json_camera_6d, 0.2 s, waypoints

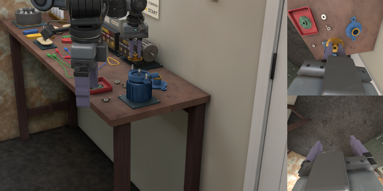R -126 -9 1077, -2 91 42, -8 42 -90, 94. L -33 -164 1887, -1 90 43, 99 -4 11, 20. Base. Camera 1622, 1 -91 -42
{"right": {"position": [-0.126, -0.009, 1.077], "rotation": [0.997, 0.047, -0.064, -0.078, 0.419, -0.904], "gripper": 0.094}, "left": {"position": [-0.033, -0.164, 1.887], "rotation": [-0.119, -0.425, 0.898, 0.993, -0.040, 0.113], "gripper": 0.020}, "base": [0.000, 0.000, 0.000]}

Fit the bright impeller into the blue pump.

{"right": {"position": [-0.126, -0.009, 1.077], "rotation": [0.997, 0.046, -0.064, -0.078, 0.419, -0.904], "gripper": 0.094}, "left": {"position": [-0.023, -0.160, 1.834], "rotation": [-0.323, -0.408, 0.854, 0.946, -0.127, 0.297], "gripper": 0.000}, "base": [0.000, 0.000, 0.000]}
